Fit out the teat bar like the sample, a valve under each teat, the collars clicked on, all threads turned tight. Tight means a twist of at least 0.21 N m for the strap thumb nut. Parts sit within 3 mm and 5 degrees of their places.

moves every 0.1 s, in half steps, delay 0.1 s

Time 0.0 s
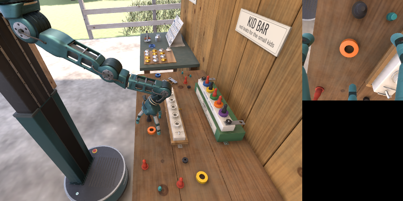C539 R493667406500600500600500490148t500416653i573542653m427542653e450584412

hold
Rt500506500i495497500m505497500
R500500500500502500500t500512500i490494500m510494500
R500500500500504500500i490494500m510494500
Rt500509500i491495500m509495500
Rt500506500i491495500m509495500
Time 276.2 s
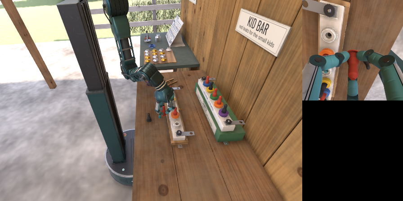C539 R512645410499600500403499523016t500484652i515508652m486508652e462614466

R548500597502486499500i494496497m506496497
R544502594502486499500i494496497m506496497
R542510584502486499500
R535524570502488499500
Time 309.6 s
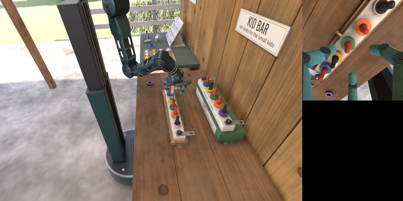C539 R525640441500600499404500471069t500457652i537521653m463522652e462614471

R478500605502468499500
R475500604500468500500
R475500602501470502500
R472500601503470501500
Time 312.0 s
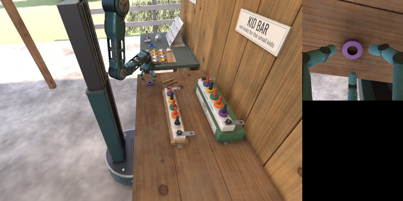C539 R488673531500600500470500404069t500457652i537521653m463522652e445613460

R500546500
R500540500t500505500i495497500m504498500
R500524500500498500500t500505500i495497500m504498500
R500508500499496498500t500505500i495497500m504498500
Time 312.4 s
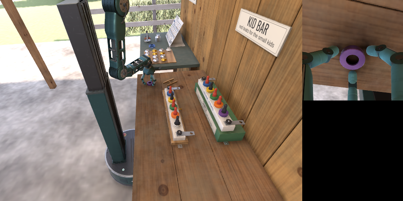C539 R488681531499600500471500404057t500464652i531518653m467519652e446613461

Rt500505500i495497500m504498500
R500500500500502500500t500505500i495497500m504498500
Rt500505500i495497500m504498500
R500500500500498500500t500501500i499500500m504498500
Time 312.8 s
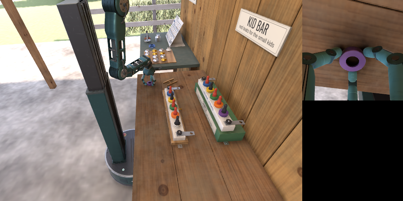C539 R489681531500600500471500404047t500469653i527516653m471517652e446613461

R500500500500498500500t500501500i499499500m501500500
R500498500500502500500t500517493i479488490m520489491
R500484500t500533484i461478475m537479477
R500464500t500542474i452472458m547473461
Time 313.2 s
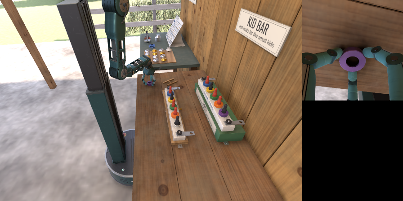C539 R489680531500600500471500404043t500471652i526515652m473515652e446613460

R504438494500502500500i453473459m546474462
R510418484500504500500t500540475m545474463
R522412467500510500500t500539476
R532414451500514500500
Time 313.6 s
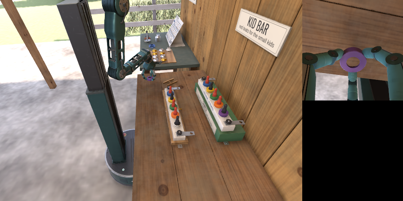C539 R491663527501600500467500406042t500472651i525515652m474515651e443612460

R537422439500516500500
R541430430498518501500
R546446421498520501500
R550462415498522501500
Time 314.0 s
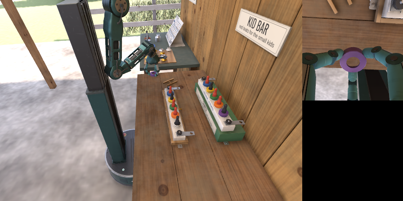C539 R500648512500600501455501411042t500472651i525515652m474515651e438612465

R550480408498524501500
R549494405498526501500
R545502402497526499500
R544502400497524499500
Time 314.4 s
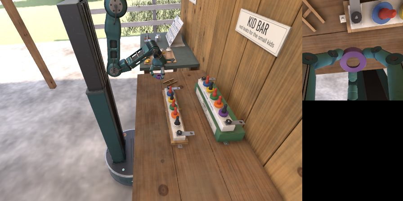C539 R510645491500600500438500421042t500472651i525515652m474515651e438613474

R542502399498524501500
R539502398500526500500
R534502398500526500500
R532502397497524499500
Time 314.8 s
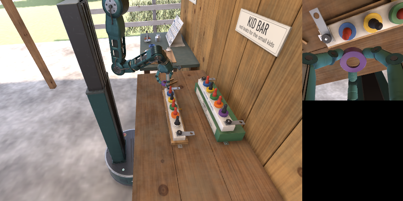C539 R518645469500600501425501434042t500472651i525515652m474515651e448614478

R529500396497524499500
R526500395498526501500
R525500396498526501500
R522500395498526501500
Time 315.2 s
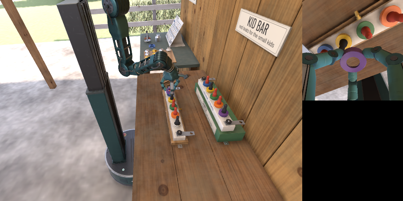C539 R524645446500600501413500450042t500472651i525515652m474515651e460614472

R517500395498524501500t500538477m546474463
R515500395497524499500
R511500392497526499500
R509500393498524501500i453473459m546475463
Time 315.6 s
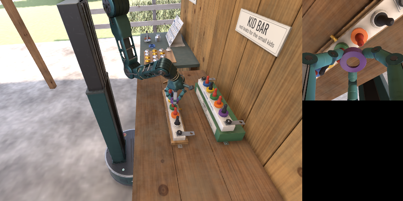C539 R528645423500600501405500467042t500472651i525515652m474515651e469613461

R507500405498522501500m547475463
R504500422497518499500m547475462
R502500450499512498500m547475462
R501502475500506500500m547475462
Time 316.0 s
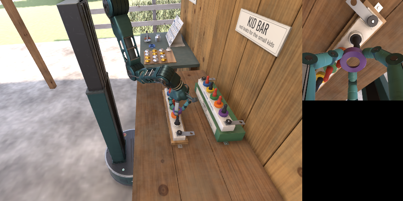C539 R529646405500600501402500480042t500472651i525515652m474515651e474609452

R500508491m547475463
R500514500497500499500m547475463
R501512502m547475462
Rm547475462
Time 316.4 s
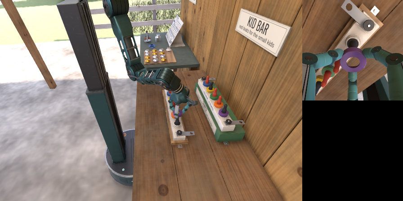C539 R529648404500600500402500481042t500472651i525515652m474515651e473609452

R500500500m547475462
Rm547475462
R500502500m547475462
R500520500m547475462
R500540500i453474459m547475462
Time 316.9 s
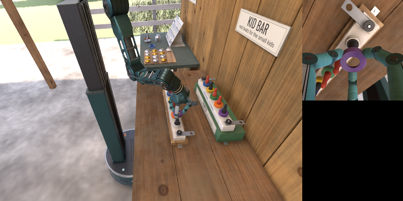C539 R529650404500600500402500481042t500472651i525515652m474515651e473610452

R500552500i453474459m547475462
R500554500i452474459m547475462
R500550500i453474459m547475462
R500544500500500500500i453474459m547476462
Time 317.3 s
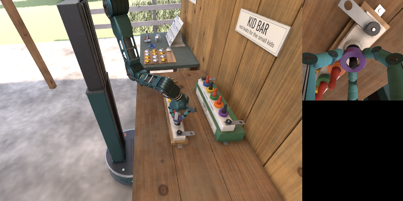C539 R529661404500600500402500481042t500472651i525515652m474515651e472610453

R500536500i453474459m547476462
R500528500i452474459m547476462
R500524500i452474459m547476462
R500524500i452474459m547476462
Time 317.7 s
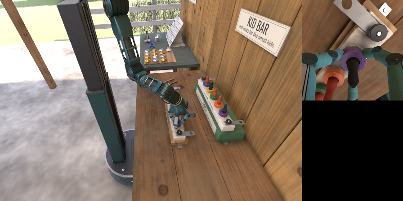C539 R529668404500600500402500481042t500472651i525515652m474515651e472610454

R500522500i452474459m547476462
R498526501i453474460m547476463
R498528501
R498528501i454473461
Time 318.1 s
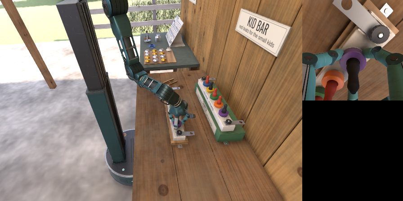C539 R529669404501600499402501481042t500472651i525515651m473515651e472610453

R498518501
R498508501
R498500501
R498492501
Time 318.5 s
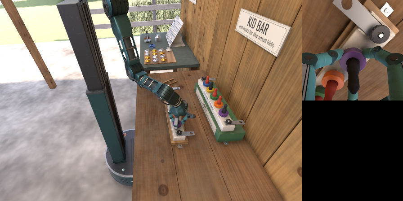C539 R529669404500600500402500481042t500472651i525515651m473515651e472610454

R498492501
R500492500
hold
R500492500
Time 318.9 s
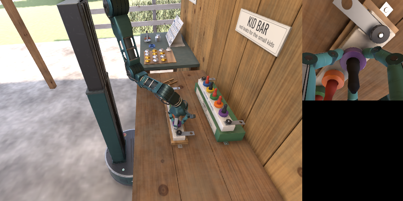C539 R529668404500600500402500481042t500472651i525515651m473515651e472611454

hold
hold
R500498500t500530484i462478474m538478475
R500502500t500511496i485491494m515492494
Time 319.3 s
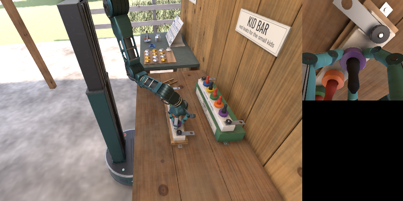C539 R529668404500600500402500481042t500472651i525515651m473515651e472610454

R500500500500498500500t500499500i500500501m500500501
Rt500499500i501500500m499500500
Rt500499500i501501500m499501500
R500500500502502499500t500499499i501501499m499501499
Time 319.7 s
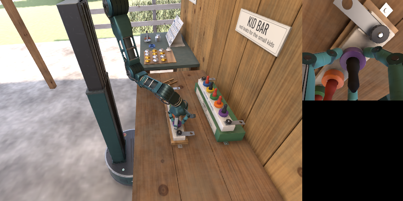C539 R529668404500600500402500481047t500470651i528516652m471517652e472610454

R498486501t500495500i505503500m496502500
R497466504t500488501i510506500m491505500
R495438507m491505500
R487418513m495503500
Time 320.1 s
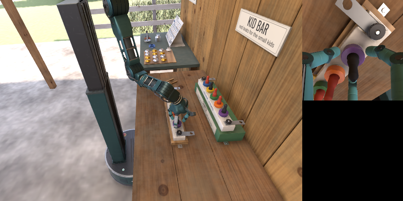C539 R528661404501600500402501482065t500460652i535520652m464521652e472611454

R473412527i502501500
R458414541t500499500
R447422551501500502500t500499500
R440434559
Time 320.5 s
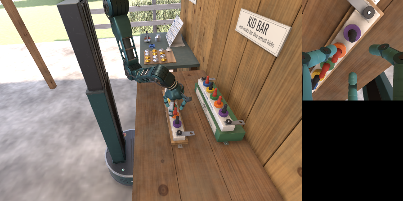C539 R520642412501600500402501481069t500457652i537521652m462522652e468612458

R436456561
R442476558
R455488545
R471496528
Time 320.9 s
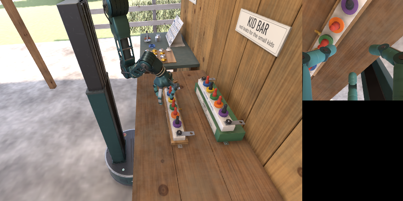C539 R508635424501600499402501482070t500457652i537521652m462522652e461614467

R488502512
hold
hold
hold
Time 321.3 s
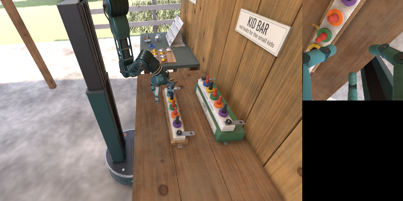C539 R506635426500600500402500482070t500457652i537521652m462522652e460614469

hold
hold
hold
hold
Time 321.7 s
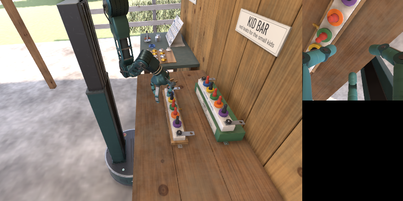C539 R506635426500600500402500481070t500457652i537521652m462522652e460614469

hold
hold
hold
hold
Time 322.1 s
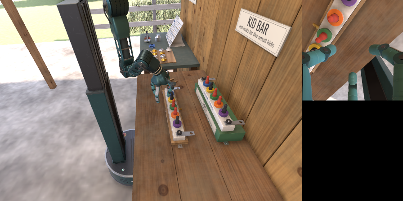C539 R506635426500600500402500481070t500457652i537521652m462522652e460614469

done
